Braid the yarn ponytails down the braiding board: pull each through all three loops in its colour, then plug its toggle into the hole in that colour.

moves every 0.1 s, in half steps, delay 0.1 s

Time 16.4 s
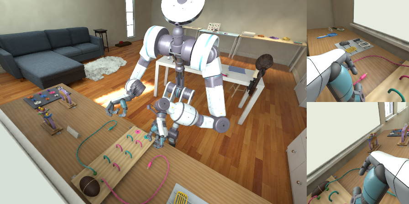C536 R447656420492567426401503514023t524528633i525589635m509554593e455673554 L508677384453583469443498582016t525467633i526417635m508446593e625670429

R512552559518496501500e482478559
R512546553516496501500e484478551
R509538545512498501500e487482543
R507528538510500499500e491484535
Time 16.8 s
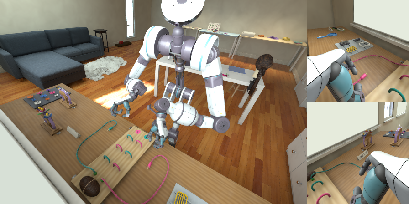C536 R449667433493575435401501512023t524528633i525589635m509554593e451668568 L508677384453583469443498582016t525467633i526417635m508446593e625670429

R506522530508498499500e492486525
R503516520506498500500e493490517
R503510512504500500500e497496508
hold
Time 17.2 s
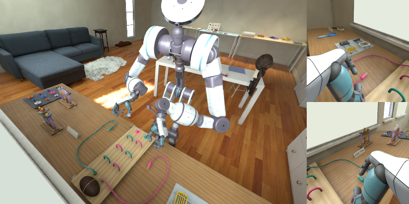C536 R450672439493578438401500511023t524528633i525589635m509554593e449665574 L508677384453583469443498582016t525467633i526417635m508446593e625670429

hold
hold
L499510492502490498500
L499520484506482494500
L498528476507476491500
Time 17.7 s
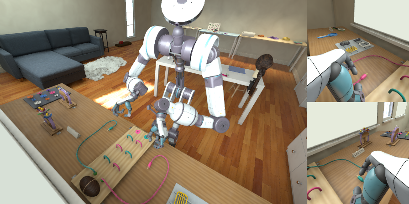C536 R450672439493579439401500511023t524528633i525589635m509554593e449665574 L508678383455583469440498580016t524467633i526417635m508446593e623671430

L498532470507472491500
L500536470507470489500e438522523
L500534472507470489500e427530548
L498534472507470489500e410538581
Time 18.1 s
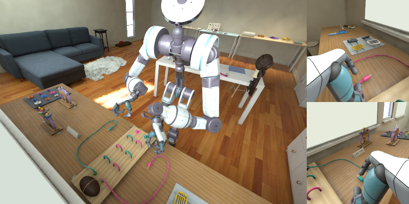C536 R450672439493579439401500511023t524528633i525589635m509554593e449665574 L508685377466588466426498567016t524467633i526417635m508446593e612675433

L498534472507470489500e401536594
L498530476507474491500e410524579
L500524480506480494500e430514553
L501516488502488496500e460506529
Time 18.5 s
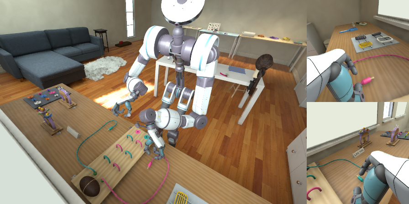C536 R450672439493579439401500511023t524528633i525589635m509554593e449665574 L508692371479592467413499550016t524467633i526417635m508446593e592682450

hold
hold
hold
L498510494500498498500
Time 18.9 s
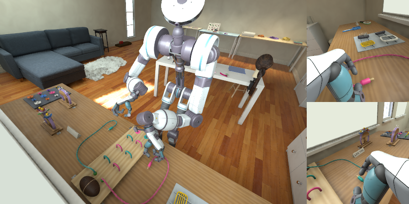C536 R450672439493579439401500511023t524528633i525589635m509554593e449665574 L509694370483593467411500545016t525467633i526417635m508446593e587683453

L493518488
L491524487
L493524488
R500500500 L495524492498498500500
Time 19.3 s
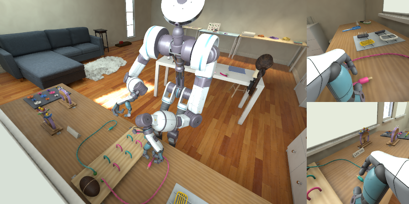C536 R450672439493579439401500511023t524528633i525589635m509554593e449665574 L508697368484593467410501544016t525467633i526417635m508446593e586682453

L498522494t500498500i500502500
L498520498500500500500t500495500i501505500
L498516498
L500510500i501505500
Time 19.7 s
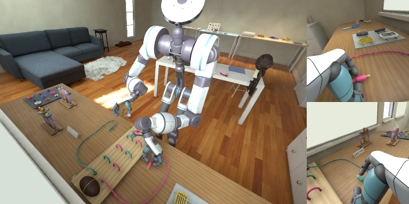C536 R450672439493579439401500511023t524528633i525589635m509554593e449665574 L507702366484593466410501544013t525466633i526419635m508446593e586683454

L502508500i500505500
Li500505500
Lt499498500i500505500
Lt499497500i501505500
